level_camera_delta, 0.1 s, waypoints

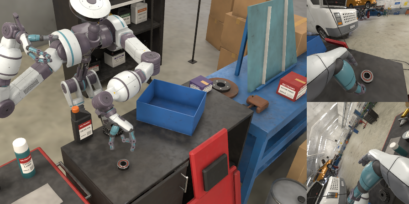R -460 713 1370, 100 4 -3, -5 25 -97, 119, tips 21 -14 152, 30 130 154, 6 130 155. L -118 1133 1138, -5 89 -45, -100 -1 8, 52, tips 22 -9 153, 22 -107 155, 8 -55 92. Camera 1217, 2 60 80, 100 -3 0

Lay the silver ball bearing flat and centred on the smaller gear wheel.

R500500500500500500500t500500500 L508530471498496498501t500499500i500499500m500500501
